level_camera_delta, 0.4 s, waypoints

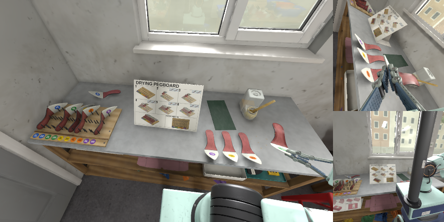R 548 573 252, -59 38 71, 24 -76 60, 3. Base. Head 6 49. Camera 763, 0 75 66, 100 0 0

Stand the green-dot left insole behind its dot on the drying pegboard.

R500500500500500499497 B500534500 E499500
